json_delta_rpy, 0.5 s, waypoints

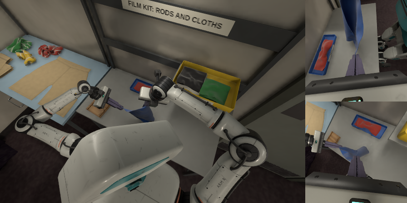R 378 105 335, 11 36 -93, 37 -88 -30, 2. L 354 295 168, 19 -58 -79, -97 -22 -7, 2. Base. Camera 79 -79 973, 44 22 -87, 44 -90 -1

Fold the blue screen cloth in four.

{"right": {"position": {"x": -16.2, "y": 5.4, "z": -15.2}, "rotation": {"roll": 7.7, "pitch": 5.7, "yaw": -9.0}, "grip": 0.00}, "left": {"position": {"x": -0.1, "y": 43.3, "z": 41.9}, "rotation": {"roll": 13.4, "pitch": 3.2, "yaw": -3.4}, "grip": 0.00}, "base": {"forward": -0.1, "left": 0.0, "turn_left": 0.0}}
